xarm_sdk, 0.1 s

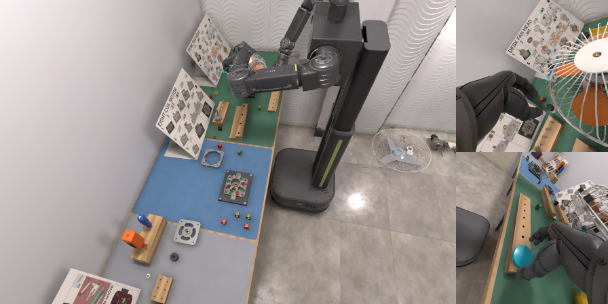R 264 -304 52, 0 2 -100, 43 90 2, 58, tips 12 4 105, 20 75 106, 5 75 105, -8 34 55, -18 33 50. L 512 -112 229, 8 1 -100, -88 46 -7, 22, tips 12 -21 105, 20 -56 106, 6 -56 105, -9 -34 55, -18 -33 50. Base. Camera 174 1001 1127, 21 -53 -82, -97 -23 -9
right.set_servo_cartesian([264.4, -304.2, 51.5, 178.9, -0.6, 154.7])
right.set_gripper_position(614)
right.move_thumb(12.4, 4.0, 104.6)
right.move_index(19.7, 74.8, 105.6)
right.move_middle(5.1, 74.8, 105.0)
right.move_ring(-8.5, 33.9, 55.2)
right.move_little(-18.2, 32.6, 50.3)
left.set_servo_cartesian([511.5, -111.6, 229.2, -176.2, 2.6, -117.5])
left.set_gripper_position(235)
left.move_thumb(12.3, -21.5, 104.9)
left.move_index(19.9, -56.4, 105.6)
left.move_middle(5.8, -56.3, 105.2)
left.move_ring(-8.7, -33.7, 55.1)
left.move_little(-17.8, -32.6, 49.6)
base.move(0.0, 0.0, 0.0)

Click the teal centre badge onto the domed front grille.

right.set_servo_cartesian([265.0, -304.2, 49.2, 179.2, -0.6, 154.7])
right.move_thumb(12.4, 4.0, 104.7)
right.move_index(19.6, 75.0, 105.6)
right.move_middle(5.0, 75.1, 105.0)
right.move_ring(-8.6, 34.0, 54.3)
right.move_little(-18.0, 32.6, 50.3)
left.set_servo_cartesian([511.4, -111.7, 229.3, -176.2, 2.6, -117.5])
left.move_thumb(12.4, -21.4, 104.9)
left.move_ring(-8.7, -33.7, 55.0)
left.move_little(-17.5, -32.5, 49.6)
